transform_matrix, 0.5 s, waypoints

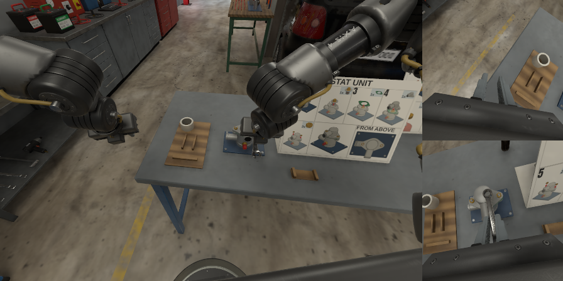R 506 -205 1023, 56 -13 -82, -22 -97 0, 12. L 539 215 1040, 54 9 -84, 16 -99 0, 23. Base. Head -7 48. Camera 128 -12 1431, 66 -8 -74, -12 -99 0
right matrix: 0.801 -0.222 0.556 0.506 -0.182 -0.975 -0.128 -0.205 0.571 0.001 -0.821 1.023; gripper: 0.012
left matrix: 0.827 0.163 0.538 0.539 0.137 -0.987 0.089 0.215 0.545 0.000 -0.838 1.040; gripper: 0.023
base: 0.000 0.000 0.000
head: -0.123 0.838

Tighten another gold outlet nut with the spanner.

right matrix: 0.809 -0.174 0.562 0.499 -0.142 -0.985 -0.101 -0.150 0.571 0.002 -0.821 0.991; gripper: 0.000
left matrix: 0.828 0.163 0.536 0.540 0.136 -0.987 0.089 0.216 0.543 -0.001 -0.839 1.039
base: 0.000 0.000 0.001
head: -0.124 0.835
